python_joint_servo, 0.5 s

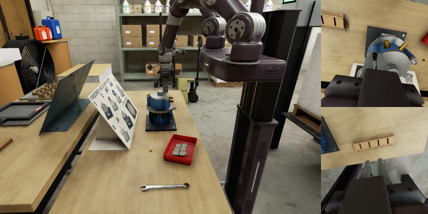R joints 46 30 25 118 2 8 -47, 271 -405 230, 1 0 -100, 1 -100 0, 20. L joints -53 48 23 83 0 27 -128, 318 -153 189, -1 1 -100, 2 100 1, 12. Torso joints 892. Base. Camera 373 893 534, -2 -92 -40, -100 3 -1
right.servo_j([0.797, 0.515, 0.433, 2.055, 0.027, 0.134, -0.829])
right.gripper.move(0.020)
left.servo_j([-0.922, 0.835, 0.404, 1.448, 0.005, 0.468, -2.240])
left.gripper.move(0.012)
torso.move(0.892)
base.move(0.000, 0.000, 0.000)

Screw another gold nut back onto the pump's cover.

right.servo_j([0.798, 0.515, 0.433, 2.055, 0.028, 0.133, -0.831])
left.servo_j([-0.921, 0.831, 0.407, 1.448, -0.001, 0.466, -2.590])
left.gripper.move(0.027)
